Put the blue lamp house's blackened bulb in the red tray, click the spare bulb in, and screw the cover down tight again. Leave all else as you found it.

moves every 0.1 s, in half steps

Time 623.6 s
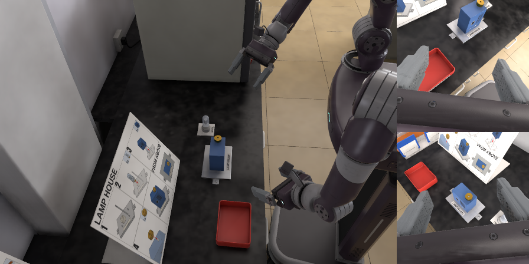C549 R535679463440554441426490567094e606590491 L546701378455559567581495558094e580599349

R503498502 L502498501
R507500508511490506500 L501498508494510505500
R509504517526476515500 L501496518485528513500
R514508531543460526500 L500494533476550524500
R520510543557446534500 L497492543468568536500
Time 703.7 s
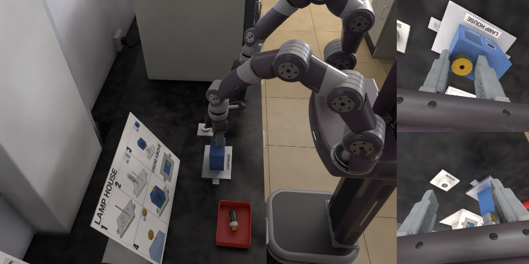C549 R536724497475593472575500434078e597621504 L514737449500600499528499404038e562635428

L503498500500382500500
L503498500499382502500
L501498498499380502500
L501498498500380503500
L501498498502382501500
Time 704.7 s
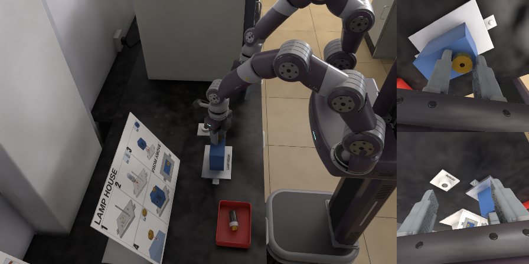C549 R536724497475593472575500434078e597621504 L514736449500600499570500572033e563635428

hold
hold
hold
hold
L503498500500550500500
L503498500500600500500
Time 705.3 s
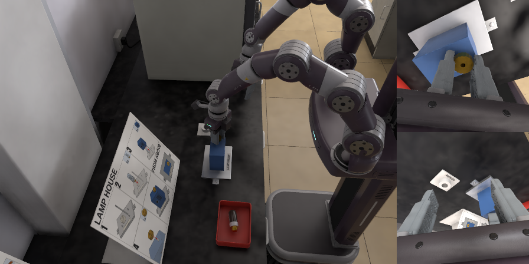C549 R536724497475593472575500434078e597621504 L514736449500600499571500570026e563635428

L503498500500618500500
L503498500501620498500
L504498501501620498500
L504498501501622498500
L504498501501620498500
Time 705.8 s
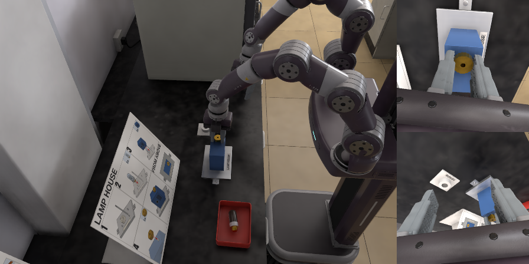C549 R536724497475593472575500434078e597621504 L514736448499600499597500478026e563635427

L504498501500620497500
L507498500500620497500
L507498500500620497500
L507498500500620497500
L508498499500620497500
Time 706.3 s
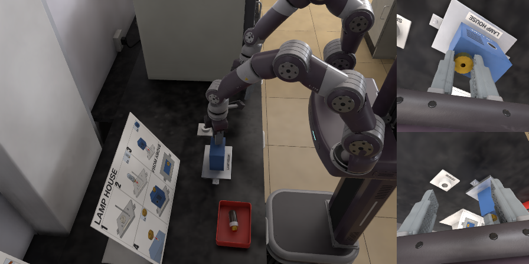C549 R536724497475593472575500434078e597621504 L513737449499600500511500401026e563635427

L507498498498620499500
L507498498498620499500
L507498498498620499500
L507498498498620499500
L506498495498620499500
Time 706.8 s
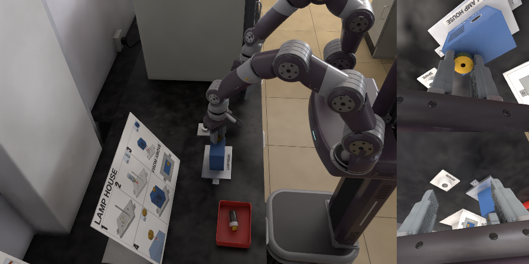C549 R536724497475593472575500434078e597621504 L513737449499600501415500447026e563635427

L506498495498622499500
L505498496498622499500
L505498496497620500500
L504498495497620500500
L504498495498620499500
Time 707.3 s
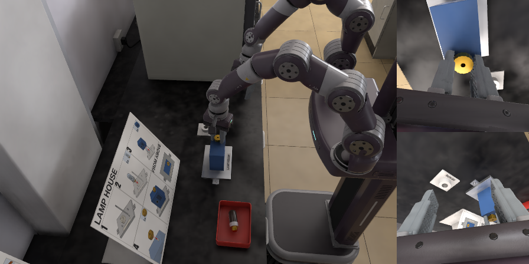C549 R536724497475593472575500434078e597621504 L514737449500600500416500554026e563635427

L504498495498620499500
L502498497498620499500
L502498497498620499500
L502498497498612499500
L502498497500570500500
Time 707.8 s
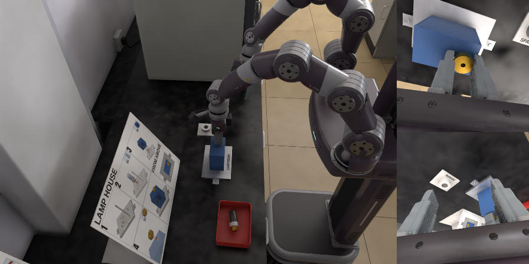C549 R536724497475593472575500434078e597621504 L514737449500600500509500600026e563635427

L501498498500526500500
hold
hold
L501498498500494500512
L501498498500480500500
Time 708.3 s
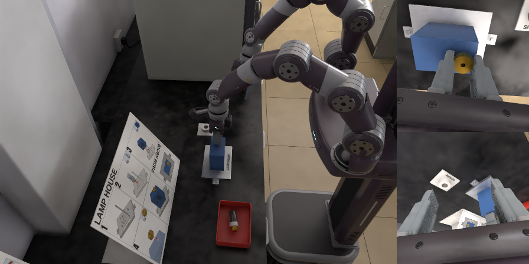C549 R536724497475593472575500434078e597621504 L514737449500600500520500598026e563635427

L501498498499442502500
L503498500499404502500
L503498500500386500500
L501498498500382500500
L501500498500380500500
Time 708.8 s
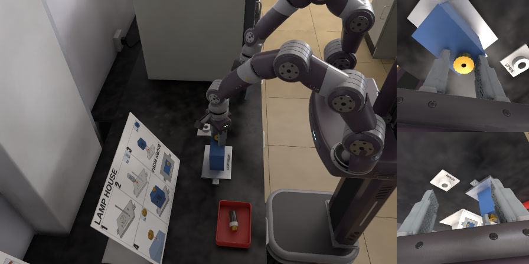C549 R536724497475593472575500434078e597621504 L514737449500600500449500586038e563635427

L503500500500380500500
L503498500499380502500
L501498498499382502500
L501498498500382500500
L501498498500380500500
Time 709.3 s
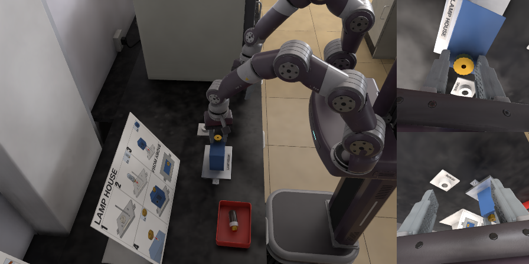C549 R536724497475593472575500434078e597621504 L514737449500600499402500482038e563635428

L501498498500380500500
L503498500500382500500
L503498500499382502500
L503498500500382503500
L501498498502380501500
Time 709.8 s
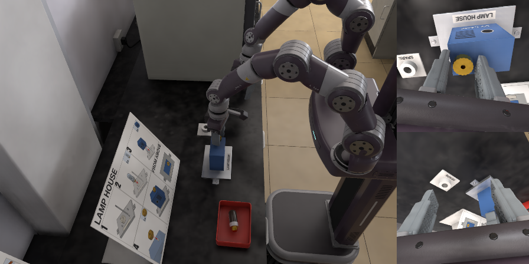C549 R536724497475593472575500434078e597621504 L514737449500600499472499404038e563635428

L501498498500380500500
L501500498500382500500
L503500500500382500500
L503498500502380501500
L501498498500380503500
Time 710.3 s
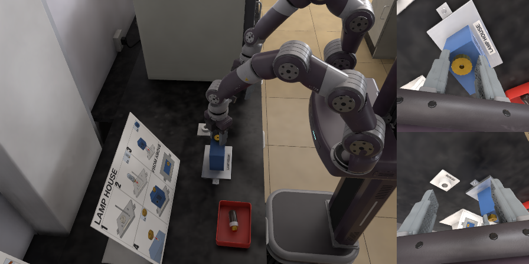C549 R536724497475593472575500434078e597621504 L514737449501600500566499425038e563635427

L501498498499382502500
L503498500500390500462
L503498500500430500500
L504498498500474500500
hold
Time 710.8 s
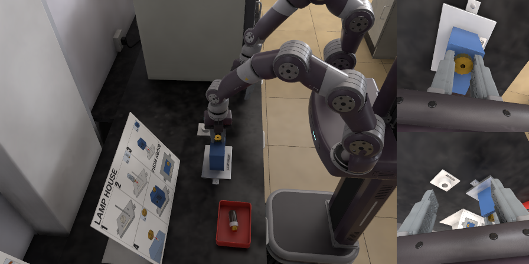C549 R536724497475593472575500434078e597621504 L514737449500600500600500502026e563635427

L504498498500510500500
L504498498500550500500
L504498498498596499500
L504498498498618499500
L504498498501622498500
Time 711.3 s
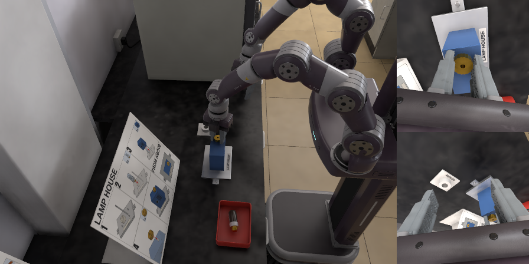C549 R536724497475593472575500434078e597621504 L514737449499600499585500447026e563635428

L504498498500622497500
L504498498498622499500
L504498498498620499500
L504498498498620499500
L504498498498622499500
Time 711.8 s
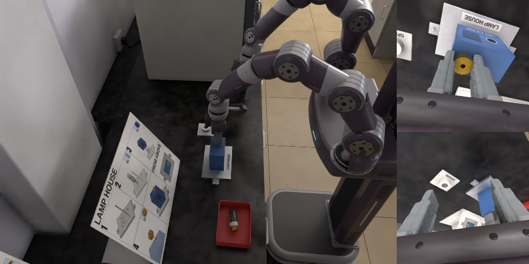C549 R536724497475593472575500434078e597621504 L514737449499600500489500401026e563635427

L504498498498622499500
L504498498498620499500
L504498498498620499500
L504498498498620499500
L504498498498620499500
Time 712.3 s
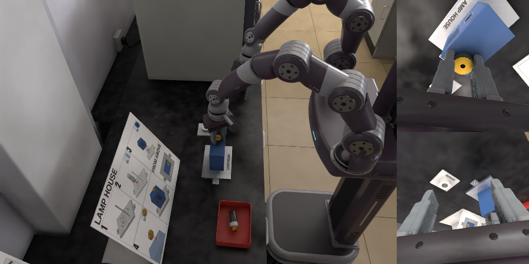C549 R536724497475593472575500434078e597621504 L514737449500600500406500467026e563635427

L504498498498620499500
L504498498500620500500
L504498498500622500500
L504498498498622499500
L504498498498620499500
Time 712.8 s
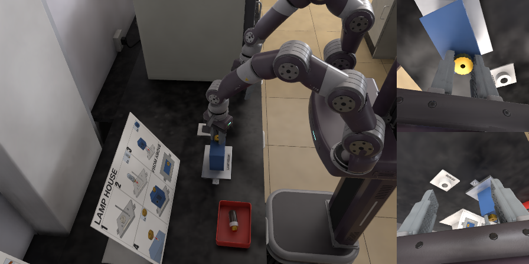C549 R536724497475593472575500434078e597621504 L514737449500600500422500563026e563635427

L504498498498620499500
L504498498500620497500
L504498498500612497500
L504498498500572500500
hold
